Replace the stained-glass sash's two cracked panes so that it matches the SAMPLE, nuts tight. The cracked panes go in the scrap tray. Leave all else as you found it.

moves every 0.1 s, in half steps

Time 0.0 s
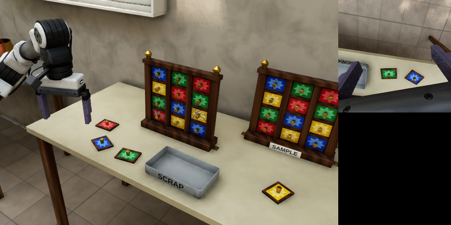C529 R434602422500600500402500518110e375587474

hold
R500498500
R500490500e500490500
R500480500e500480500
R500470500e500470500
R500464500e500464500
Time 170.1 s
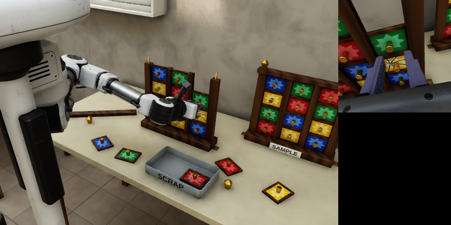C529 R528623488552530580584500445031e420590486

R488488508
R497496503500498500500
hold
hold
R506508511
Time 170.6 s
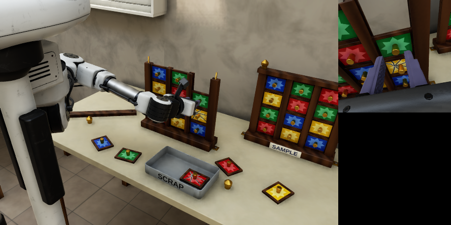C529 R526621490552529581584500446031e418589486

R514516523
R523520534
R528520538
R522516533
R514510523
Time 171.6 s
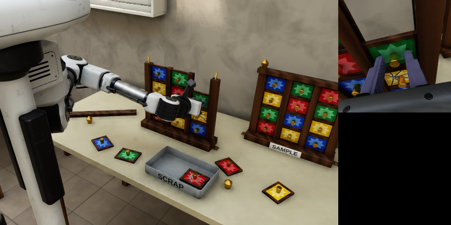C529 R533626500552529581584500446031e421591486

hold
hold
hold
hold
hold
hold
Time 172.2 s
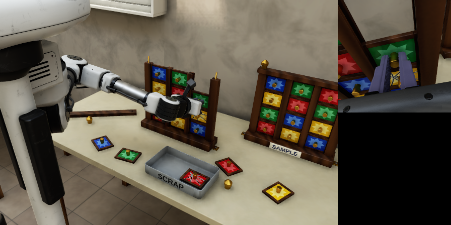C529 R533626500552529581584500446014e421591486

R500490500
R500474500
R500450500
R500428500e495452503
R499410501
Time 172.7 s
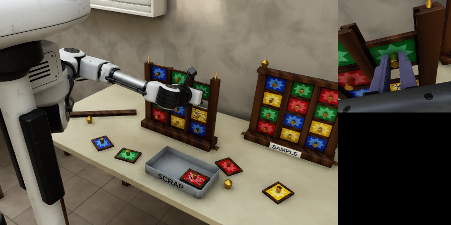C529 R533613500552529581584500446014e420585486

R500400500
R500402500
R500412500
R500436500
R500462500
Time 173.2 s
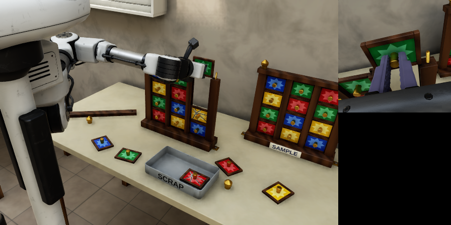C529 R533591500552529581584500446014e419572486

R500482500
hold
hold
hold
R492500491
R485500478
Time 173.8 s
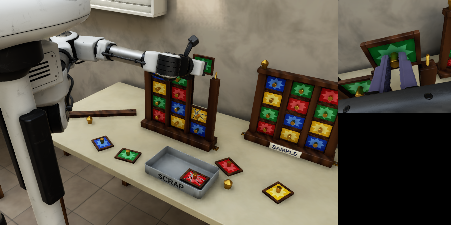C529 R533590499552529581584500446014e418571485

R473508467496500499500
R464520462490498496500
R460546472472496489500
R461570489452492481500
R462582501439488478500
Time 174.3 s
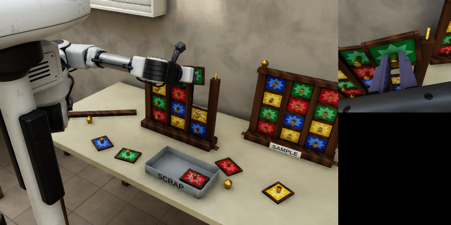C529 R523599492552541575585482451014e410581485

R462586501432484477500
R460586499429478480500
R460584499430474483500
R460584499431472487500
R460582499432468492500e474564472
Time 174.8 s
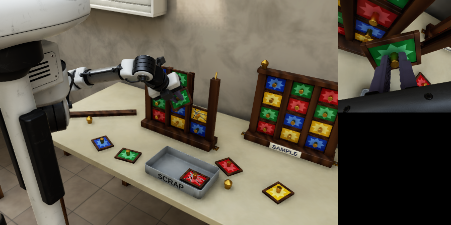C529 R512623492549573548584447494014e398606477

R459582498433464497500e483554474
R459582495433462499500
R457580497435458504500
R457578497438458509500
R457578497440456516500
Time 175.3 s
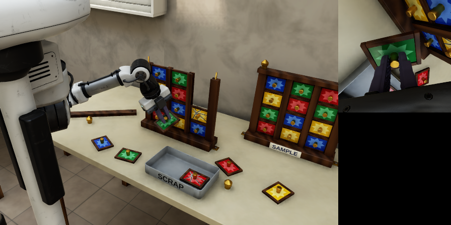C529 R502643491539591515576459550014e395620470

R459578498443456519500
R464580498454462518500e506526487
R472580499467472516500
R484566499481484510500
R496548499
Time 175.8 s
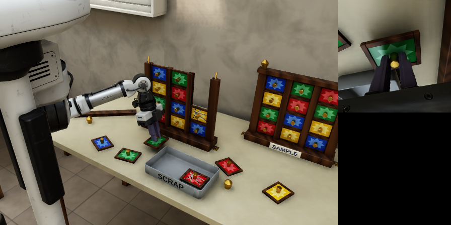C529 R492666490524596484556500583014e397628466

R500532500
R500522500501500501517
R499512501
R500504500500500500500
hold
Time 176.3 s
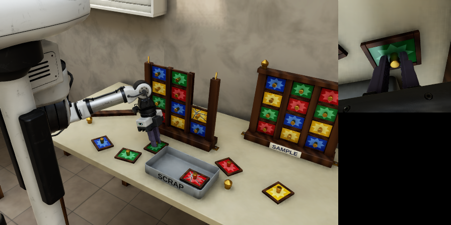C529 R492671490524596484555501583018e397630465

hold
hold
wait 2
R497488503
R495472506501502499500
R503456505514512494500
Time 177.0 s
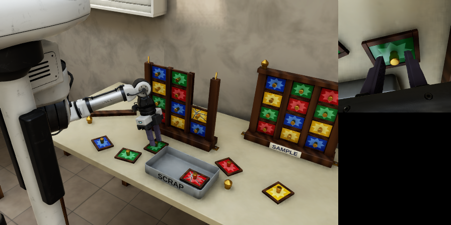C529 R492670491524596484556500583031e396629465

R514448505528522487500
R527456503542534484500e482482502
R536468502553542480500e479488497
R540476501560546484500
R540476501562546488500
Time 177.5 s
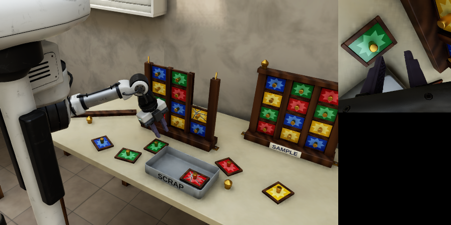C529 R499658492537592513576462552031e392626465

R540474501565542494500
R540474501566540498500
R540472501568538502500
R537472501570534506500
R535472499570530512500
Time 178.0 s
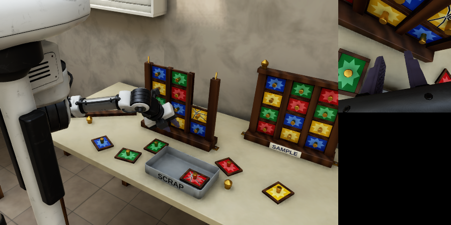C529 R510651492550571550585448490031e391621468

R535470499570528515500
R537468501572524519500
R537468498572518522500
R539466495568514523500
R544466493559508521500e577482531
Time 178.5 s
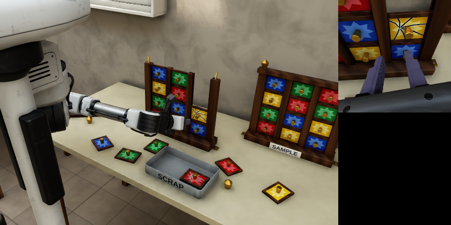C529 R519643491553542574585482450031e405612478

R538472494535504512500
R528480493512502505500
R514488496
hold
hold
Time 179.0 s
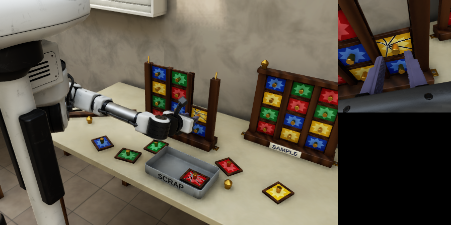C529 R526638490552529580584501445031e414611480

R506508511
R514514523
R523518534500498500500
R528520538
R522516533
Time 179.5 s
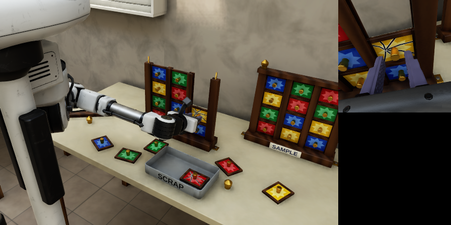C529 R531641496552529581584501446031e417612481

R514510523
R508504512
hold
hold
R499500499500500500469
hold
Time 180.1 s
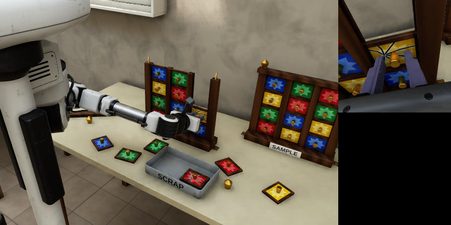C529 R533643500552529581584500446031e418612481

R500500500
hold
hold
hold
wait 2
R500490500
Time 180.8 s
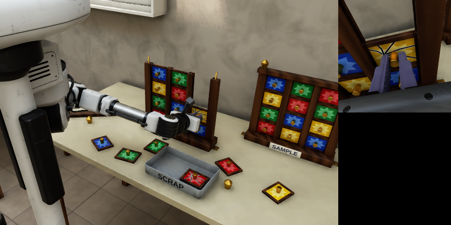C529 R533643500552529581584501446014e418612481

R500476500
R500458500
R500440500
R500422500
R500410500501500499500
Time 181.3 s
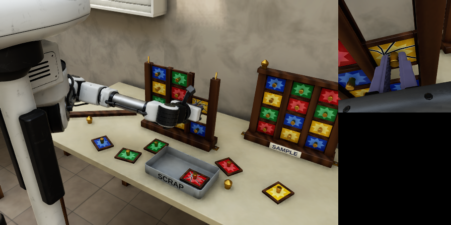C529 R533629500552529581584500446014e418605483

R500404500
R500402500
R500404500
R500406500501500499500
R500412500
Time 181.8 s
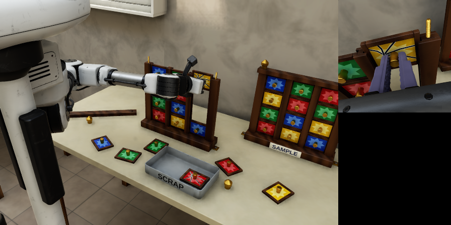C529 R533603500552528581584500446014e419593485

R500424500
R500446500
R500468500
R501484501
hold
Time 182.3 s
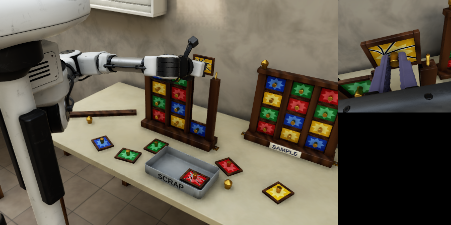C529 R533590500552528581584500446014e420586486

R500500500
hold
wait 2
R492498491
R483500477
R474508460494500497500
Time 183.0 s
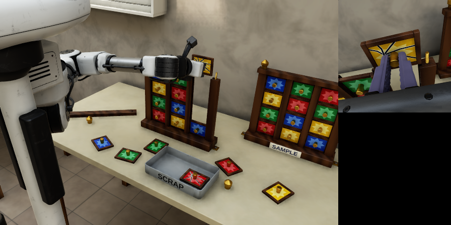C529 R531590497552528581584500446014e419586486

R466522448484498494500
R467548449465494488500
R472570456447492482500
R475582459434486478500
R477582460429482480500
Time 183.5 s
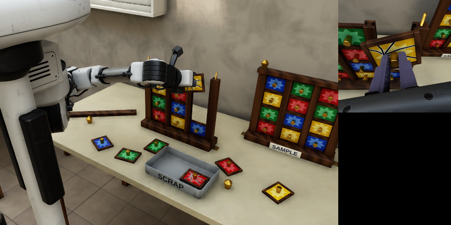C529 R523604484552550569585469458014e416603483

R477582460430478483500
R475580459430474485500
R474580458431470490500e498572466
R474580458433466494500e486540477
R474578458433464499500e478514488
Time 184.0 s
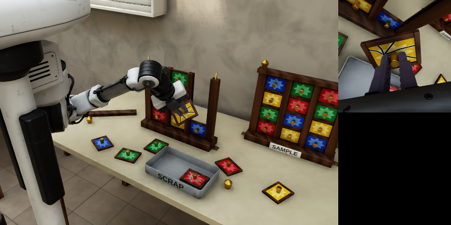C529 R516627473546580539584447510014e414624474

R474576458435462504500e473504492
R472576459437460508500e473496494
R471576458438458512500e479514487
R472574459440456516500e488528481
R477576463444456520500e488522484
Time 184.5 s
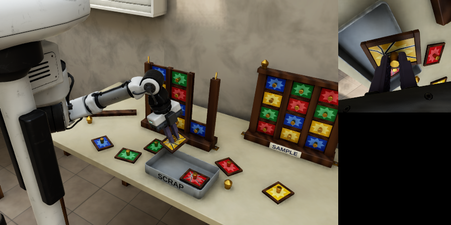C529 R509648461531595500571477566014e408628471

R483582474459466519500e490524481
R489584485472478513500e491534474
R497568495486488506500
R500548500
R500532500
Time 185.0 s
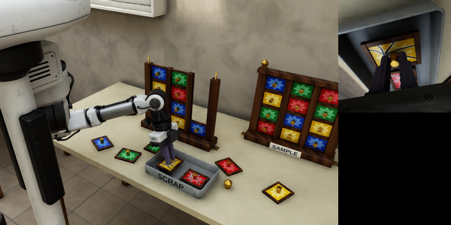C529 R506667457522596483558501582014e406635465

R500524500500500500517
hold
R500502500
hold
R500500500
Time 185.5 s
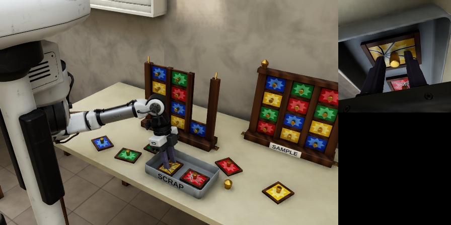C529 R506670457522596483558501582031e406636464

hold
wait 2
R497486503
R493470505
R491450508500502500500
R493436507
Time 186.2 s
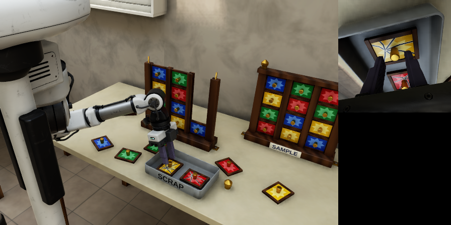C529 R505666458522596483558501581031e405634466

R516448501500504500500
R546468490500506500500
R579484477500510500500
R604494467500514500500e606478531
R617498462501516499500e620474525
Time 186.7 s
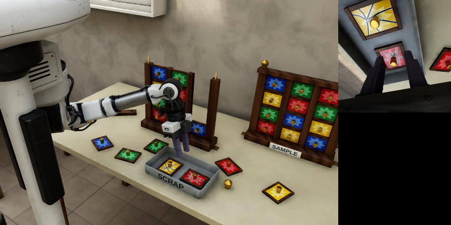C529 R520655454520596481564501576031e423628474

R624498461501516499500e624474514
R627500461500516497500e626472503
R627500461500516497500
R625498459500516497500
R627498461500516497500
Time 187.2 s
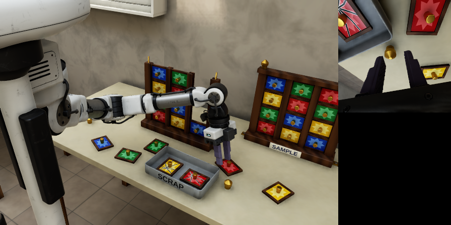C529 R554655443518596478576501565031e458620473

R625498462500516497500e620460465
R624498463500516497500e614456457
R614498465500512497500
R599498471501506499500
R570500479501502499500
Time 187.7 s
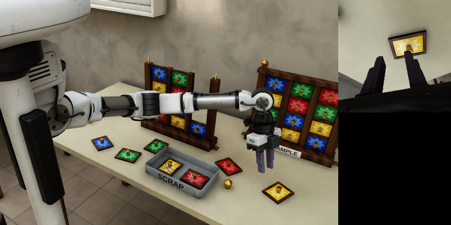C529 R585654433515596475583501556031e488610460

R543500488
R521500497
hold
hold
hold
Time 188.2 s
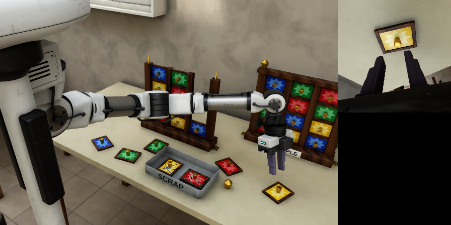C529 R591654432516596476583500555031e493608456

hold
hold
R499502501
hold
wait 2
R504510498
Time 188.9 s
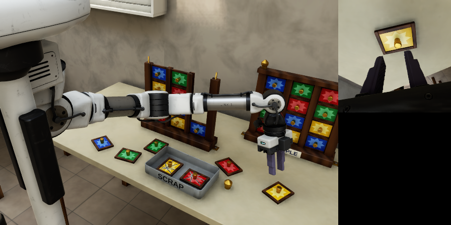C529 R591654432516596476583500556031e492608457

R507524495
R511544491
R516558488
R515556486e512512481
R511546491
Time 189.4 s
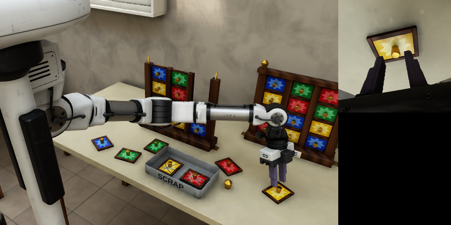C529 R594666429516596476583501556031e495611452

R507532493
R504524496
R503512497
hold
hold
